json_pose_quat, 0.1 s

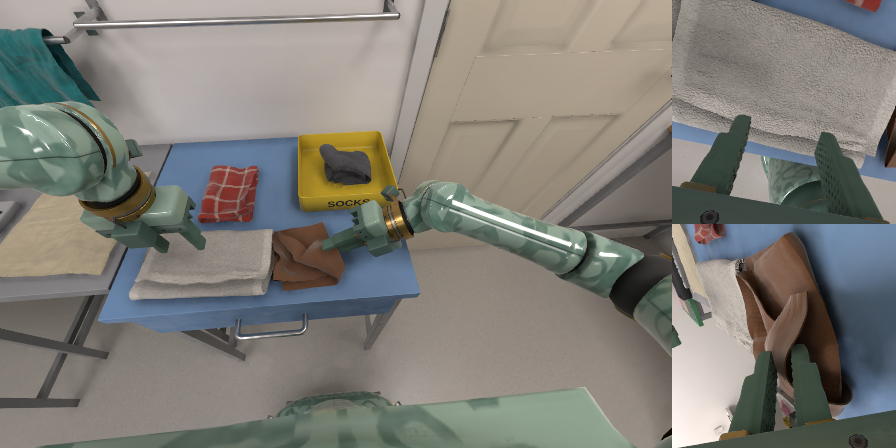R 420 -20 848, 0 85 -52, 1 -52 -85, 13. L 410 232 915, 8 -1 -100, 1 -100 1, 50. Base. Head -5 55. Camera 172 -6 1281, 57 -5 -82, -9 -100 0
{"right": {"position": [0.420, -0.020, 0.848], "rotation": [0.488, -0.873, -0.001, -0.004], "gripper": 0.013}, "left": {"position": [0.410, 0.232, 0.915], "rotation": [0.004, 0.999, 0.003, 0.042], "gripper": 0.050}, "base": [0.000, 0.000, 0.000], "head": [-0.087, 0.961]}

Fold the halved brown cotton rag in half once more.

{"right": {"position": [0.420, -0.020, 0.846], "gripper": 0.006}}
